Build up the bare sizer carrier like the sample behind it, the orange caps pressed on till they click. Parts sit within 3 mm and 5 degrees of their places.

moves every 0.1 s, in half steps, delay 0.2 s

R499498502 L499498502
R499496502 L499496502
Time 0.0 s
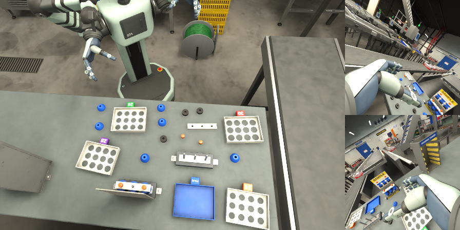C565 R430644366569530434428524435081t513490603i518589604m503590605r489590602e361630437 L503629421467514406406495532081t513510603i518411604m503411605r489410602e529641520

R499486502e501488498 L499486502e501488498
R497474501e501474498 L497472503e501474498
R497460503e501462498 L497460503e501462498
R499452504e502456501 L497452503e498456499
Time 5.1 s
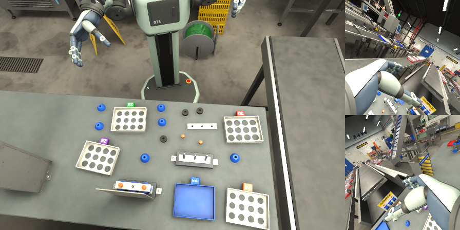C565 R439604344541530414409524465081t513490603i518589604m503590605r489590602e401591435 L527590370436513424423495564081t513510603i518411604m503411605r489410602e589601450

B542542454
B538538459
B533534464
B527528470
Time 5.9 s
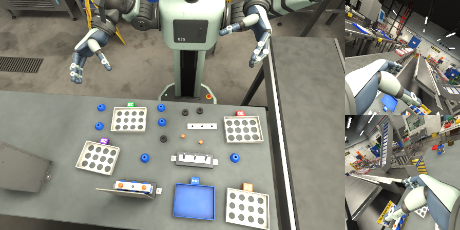C565 R441604329521530407404524486081t513490603i518589604m503590605r489590602e423591428 L532590335421514440439495579081t513510603i518411604m503411605r489410602e609601402

hold
hold
hold
hold
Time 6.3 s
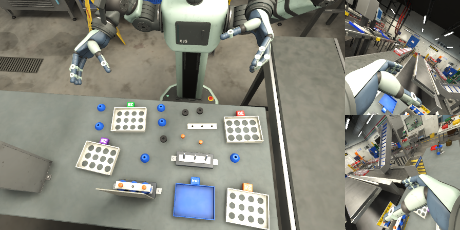C565 R440604330520530407404524487081t513490603i518589604m503590605r489590602e423591427 L532589334420513441440496580081t513510603i518411604m503411605r489410602e610601401

hold
hold
hold
hold
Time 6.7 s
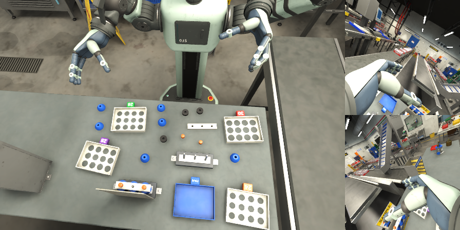C565 R441604329520530407404524487081t513490603i518589604m503590605r489590602e424591427 L532590333420514441440495580081t513510603i518411604m503411605r489410602e610601401

hold
Li499500500m500511500r500504501
Li497500500m500533492r500523499
Li496500500m501547473r501551481
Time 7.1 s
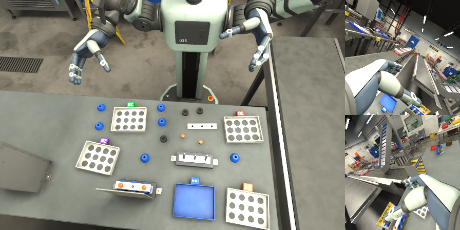C565 R440604329520530407404524487081t513490603i518589604m503590605r489590602e424591427 L532590334420514441440495580081t513510603i518411604m503413605r489411602e610601401

L500500502i496500500m502539461r502550460
Lm502520467r504529456
hold
Lm500501493r500500491
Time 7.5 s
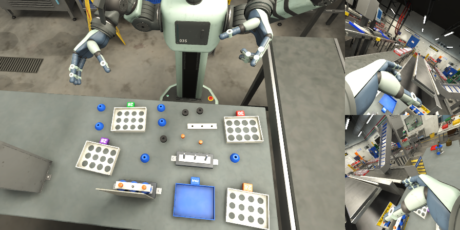C565 R440604329520530407404524487081t513490603i518589604m503590605r489590602e424591427 L532590333420514441440495580061t513510603i513411604m505462569r492466567e610601401

Lm500500498r500500497
hold
Ri499500500m500489500r500496501
Ri497500500m500467492r500476499
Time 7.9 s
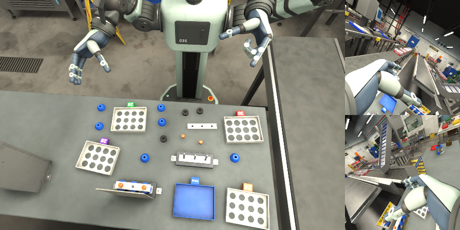C565 R440604329520530407404524487081t513490603i518589604m503589605r489590602e424591427 L532590333420514441440495580061t513511603i513411604m505463563r492466556e610602401

Ri496500500m501452473r501449481
Ri496500500m502461461r502451459
Rm502481466r504472459
Rm501495482r502493473
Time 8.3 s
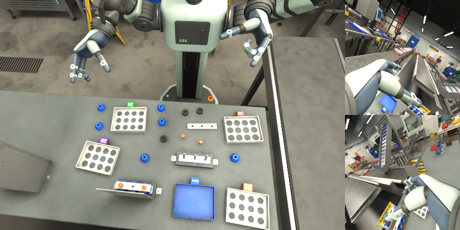C565 R440604329520530407404524487062t513490603i513589604m505539574r491536574e424591427 L532590333420514441440495580061t513511603i513411604m505463563r492466556e610602401

Rr500499489
Rr500500495
R502506502500498502500t500502501i500493502 L500504504500502498500t500497501i500507502
R508522501504494504500t500506501i500490501 L499522508499506494500t500494501i500510501
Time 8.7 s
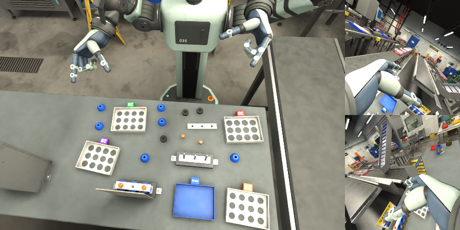C565 R440604329520530407404524487061t513489603i513589604m505537563r492534556e424591427 L532590333420514441440496580060t513511603i513411604m505463563r492466556e610602401

R514546501509490507500t500509501i500488501 L499546512499512488500t500491501i500513501
R524574500513482513500t500511501i500489500 L498570516500520480500t500490501i500511500
R534594499516478518500t500509501i500495500 L496588519500526476500t500490500i500504500
R536604498518476520500t500506499i500495500 L496596521499528474500t500490500i500504500
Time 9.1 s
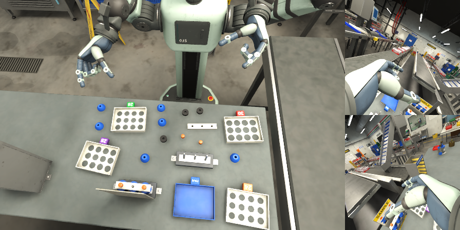C565 R444614329525537410404519481046t513498605i513575605m505537563r492534556e421592426 L531599336417520448447501585045t513502605i513425605m505463563r492466556e615606400

R536604498518474518500t500505499 L496596522499528472500t500495500i500507500m500500499r500500499
R536604500518474518500t500498500i500497500 L494596523499530472500t500501500i500501500m500500499
R534602501518476518500t500509500i501487499m500500498r500500498e495520456 L492594523499528474500t500499500i499500500m499500500
R534604499520476518500t500500499i499500500m500500499r499500500 L494596523499528474500t500494500i500506500m499500500
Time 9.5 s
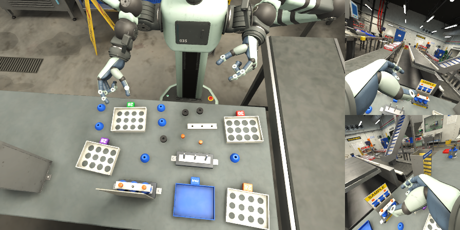C565 R453640328535554423407508463037t513504605i513570605m505537563r492534556e420596420 L530623341414539467469511595035t513495605i513430605m505463562r492466555e623618400

R536604496520474518500t500500499i500503500 L494596523501528472500t501483499i502518498m500500498r500500498e521552494
R536604498518474520500t500498499i500505500m500500501r500500501 L492598523501528472500t500501500i500499500m501500500r500500501
R536604498518474518500t500502500i500502500 L492596523499528472500t500501500i500496500
R536602498518476518500t500502500i500501500 L492594521499528474500t499507500i499489501
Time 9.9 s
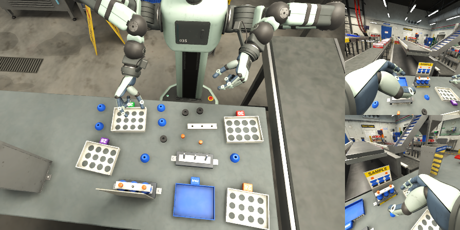C565 R461663328539569439415502447034t513506604i513569605m505537562r491534555e421600409 L529644345419556484491515598024t513487605i513437605m505464561r492466555e628628399

R534602499518476518500 L492594523499528474500i500495500m500500501
R536602498518476518500 L492596523499528472500
R536604498518474518500e526546437 L492596523499528472500
R536604498518474518500e528552437 L490596521499528474500
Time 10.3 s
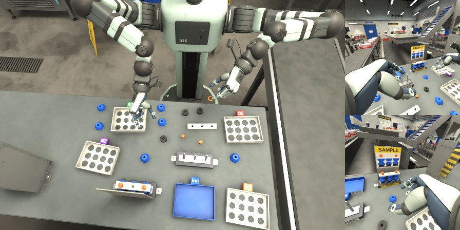C565 R469685328538581456426499433033t513508604i513570605m505537562r492534555e427606397 L527666350430571500515515598032t513491605i513430606m505464562r492466556e630635398

R532602497518476518500 L490596521499528474500
R524594498516478516500 L490596523499528472500
R514578501513482513500 L490596523499528472500
R504548502507488507500 L490596523499528472500e473524456
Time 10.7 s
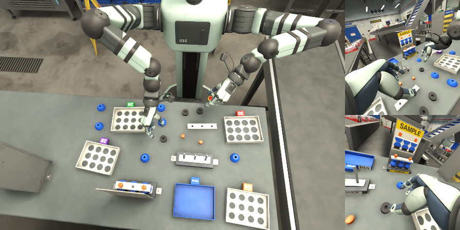C565 R475707327533590473439499421033t513508604i513570605m505537562r492534555e433616385 L526687354447584512537510592032t513492605i513429605m505464562r492466556e628639392

R500520502502494504500 L490594521497528474500
R498504502 L492590517498526476500
L495574511498520480500
L496544504501512486500
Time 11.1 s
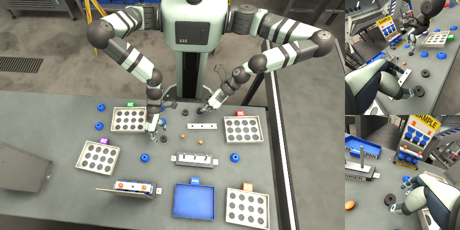C565 R475711327532592477442500419033t513508604i513570605m505537562r492534555e434620382 L525705358464591519553504584032t513492605i513429605m505464562r492466556e622643384

L498518502499506494500
L498506502500502498500
hold
hold
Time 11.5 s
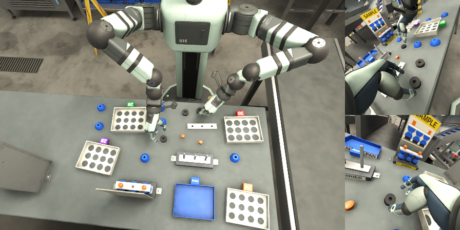C565 R475711327532592477442500419033t513508604i513570605m505537562r492534555e434620382 L525711358471593521558500581032t513492605i513429605m505464562r492466556e619645380

L500498502
hold
hold
R498498504 L498496504
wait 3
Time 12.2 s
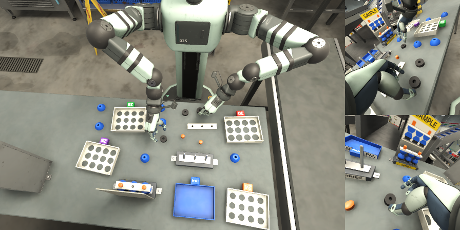C565 R475711327532592477442500419033t513508604i513570605m505537562r492534555e434620382 L525711358471593521558500581032t513492605i513429605m505464562r492466556e619644380

R500502502t500503500i500497500 L496502502t500496500i500502500
R504512502 L492512503t500497500
R508524501t500513499i501488499m500500498r500500499 L488522505t501488499i501511499m500500499r500500498
R510534497502500500500t500502500i500498500m499500500r500499500 L487530507t500498500i500502500m499500500r499500500
R512534495t499500500m500500501r500500501 L487532509t500495499i500505499m499500500
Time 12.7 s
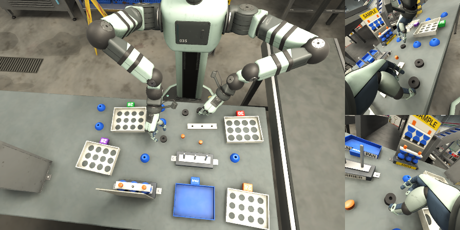C565 R476714327532592477442500419026t513512604i513565605m505537562r492534555e435622381 L524714359471593521558500581026t513487605i513433605m505464562r492466555e618646379

R508524497m500500501r500500501 L491524507t499504500i499497500r500500501
R506514499t500499500 L493514507
hold
L498502504t500501500
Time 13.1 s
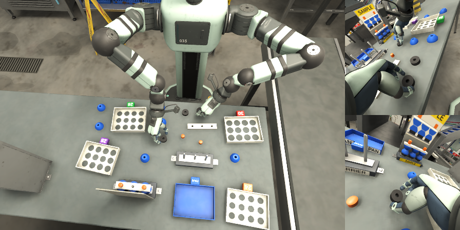C565 R477720326532592478442500419026t512512604i513566605m505537563r492534556e438626378 L522719360471593521558500581024t512486604i513435605m504464562r492466556e616649377

hold
hold
hold
R498500502t500503500i500497500 Lt500497500i500503500m501500500
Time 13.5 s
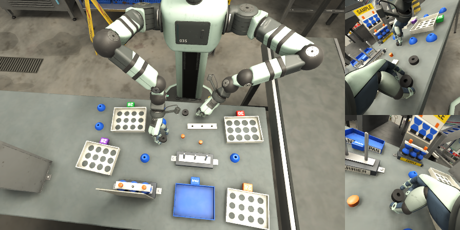C565 R478720326532592478442500419026t513513604i513566605m505537563r492534556e438626378 L522719360471593521558500581026t512487604i513434605m504464562r492466556e615649377

R498502500t500507500i500494500 L500502500t500494500i500506500
Rt500510500i500491500 Lt500490500i500509500
R500500500t500511500i500489500 Lt500489500i500511500
Rt500505500i500493500 Lt500489500i501511500
R500500502t500502499i500496499m500500499r500500499 Lt500499499i500502499
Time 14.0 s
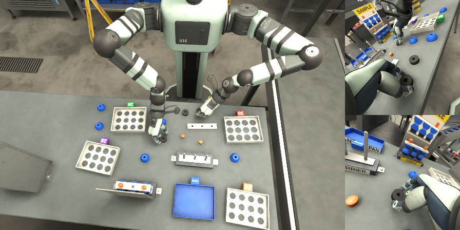C565 R477720326532592478442500419017t513519605i513560606m505537562r492534556e438626378 L522719360471593521558500581016t513480605i512440606m505464562r492466556e615649377

R500494502t501507498i501492497m500500497r500500497 L500496502t501495498i501506498m500500499r500500498
R500478502t501510497i502489496 L500478500t501492497i501509497m500500497
R504456498500496500500i501490497m500500497 L503458488500496498500t501495499i501505499r500500497
R515436490500482500500t501512498i501488498m500500497r500500498 L510446461500488498500t500497499i500504499m500500497
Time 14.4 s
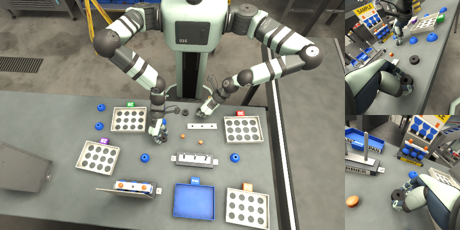C565 R478719326532592478442501419016t513519604i513559605m505537560r492534554e438625378 L522718359471593521558500581015t513480604i513441605m506463561r492466554e616648377

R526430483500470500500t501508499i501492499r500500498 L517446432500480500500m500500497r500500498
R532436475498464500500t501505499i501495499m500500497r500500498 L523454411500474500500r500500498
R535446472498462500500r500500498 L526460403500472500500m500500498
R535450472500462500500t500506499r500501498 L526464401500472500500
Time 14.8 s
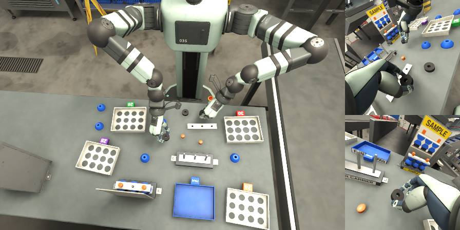C565 R483705322535592483458500409017t513519604i513559605m505537557r492534551e434618384 L525707346469593517547499588016t513481604i512441605m506463557r492466552e616641378

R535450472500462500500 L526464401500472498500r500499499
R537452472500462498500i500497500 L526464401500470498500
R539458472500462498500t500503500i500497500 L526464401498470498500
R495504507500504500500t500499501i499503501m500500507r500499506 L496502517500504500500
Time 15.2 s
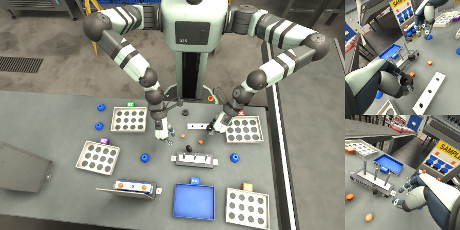C565 R491695316539592494484500401009t513524604i513554604m505537555r492535549e433615386 L531700324466593511528499596016t513481604i512442605m506463556r492466550e612636376

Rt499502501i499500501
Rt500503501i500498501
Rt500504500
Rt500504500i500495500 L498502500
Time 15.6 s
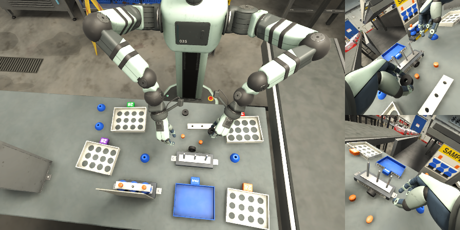C565 R490696317539592493483500402006t513526605i513553606m505536562r492534555e433615386 L531700326466593511529499596016t513481604i512441605m506463556r492465550e613635377

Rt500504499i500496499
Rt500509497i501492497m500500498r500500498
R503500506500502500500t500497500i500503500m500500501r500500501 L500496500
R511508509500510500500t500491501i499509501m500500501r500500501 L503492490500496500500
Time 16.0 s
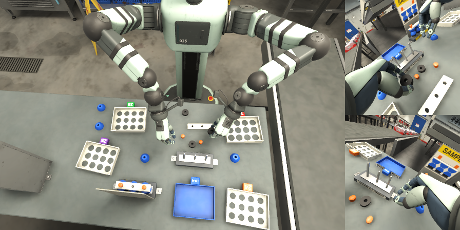C565 R490696316539592493482500402000t513531604i514548604m505537562r492534555e433615386 L530701326466593512529498596016t513481604i512441605m506463556r492465550e612636377

R523520510498518500500t500486501i499513501m500500501r500500501 L509488471500490500500
R535532512498526500500t500487501i499512501 L517480446500484500500
R544540516500532500500t500488500i500512500 L521474428498478500500e476494484
R546542517500534500500t500491500i500509500 L522470419498476500500e472496481
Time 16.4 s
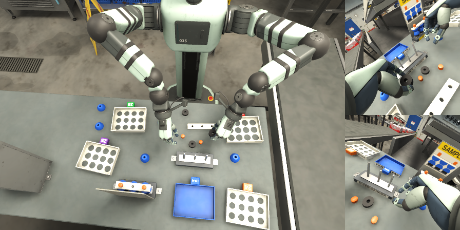C565 R496701318537592487468500405018t513518605i513561605m505537563r492534556e440616382 L533697317465593509521498598016t513481604i512441605m506463556r492465550e611634376

R546540515500534500500 L522472421500476500500
R544538516500532500500 L519474430500478498500
R536534514500528500500 L515480446498482498500
R521522512500518500500 L507486469498490500500
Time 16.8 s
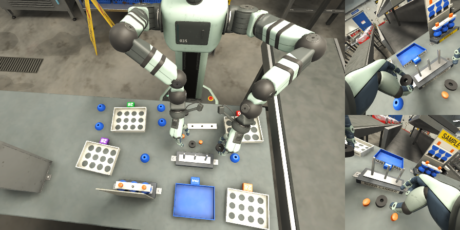C565 R505710321533592479447500415028t513512604i513568605m505537563r492534556e458621376 L537692301465593503505498600016t513481604i512441605m506463556r492465550e605632372

R511508507500508500500 L503492488
hold
L496498502
hold
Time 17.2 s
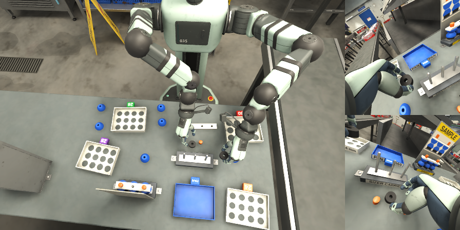C565 R508712321531592478442500419028t513511604i513568605m505537563r492534556e465624375 L538691298464593502502499600016t513481604i512441605m506463556r492465550e603632371

R498500502 L498498502500498500500
hold
hold
hold
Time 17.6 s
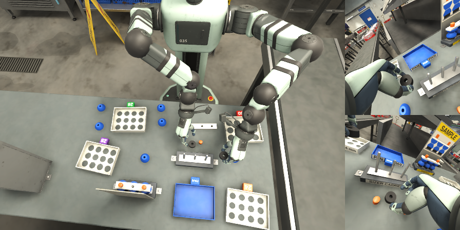C565 R508712321531592478442500419028t513511604i513568605m505537563r492534556e465624375 L538691298464593502501499600016t513481604i512441605m506463556r492465550e603632371

hold
L496498504
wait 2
R500508500t500501500i500499500
R504518496498502500500
R507526493
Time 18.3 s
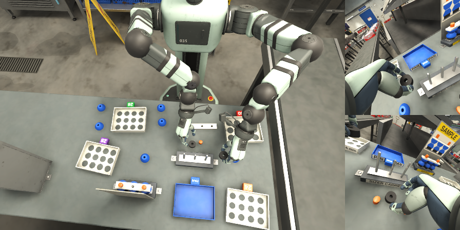C565 R508713321531592478442500419028t513512604i513568605m505537563r492534556e465624375 L538691298464593502501499600016t513481604i512441605m506463556r492465550e603632371

R509530491i500499500
R507524493500500498500
R504516498
R500508500
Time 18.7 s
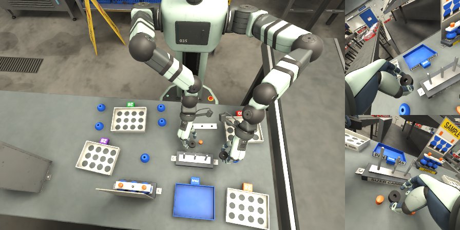C565 R509718319531592477441500419027t513512604i513567605m505537563r492534556e468629373 L538691298464593502501499600016t513481604i512441605m506463556r492465550e603632371

hold
hold
hold
R500500502t500503500i500497500
